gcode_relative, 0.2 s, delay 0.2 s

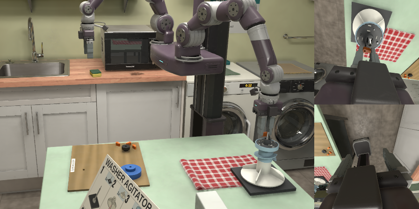R 458 -166 357, 0 -1 -100, 0 -100 1, 94. L -77 621 197, 0 1 -100, 99 -11 0, 23. Base. Camera 734 1714 761, -31 -89 -34, -95 32 2

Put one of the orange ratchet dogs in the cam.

T2 G91 G1 X1.0 Y0.7 Z-5.9 A0.0 B0.0 C0.0 S0.4
